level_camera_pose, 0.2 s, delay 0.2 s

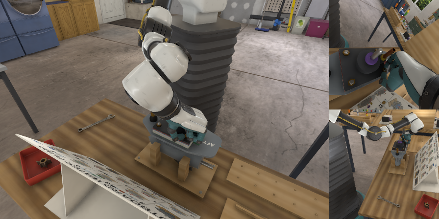R 65 371 348, 0 100 0, 98 0 22, 4, tips 17 34 105, 18 62 106, 7 43 70, -10 40 62, -21 40 56. Base. Camera 562, 1 61 79, 100 -1 0
R516593337500600500598500522004t500500500i500500500m500500500r500500500l500500500 B500500500

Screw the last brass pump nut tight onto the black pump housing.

R516592337500600500595500530004
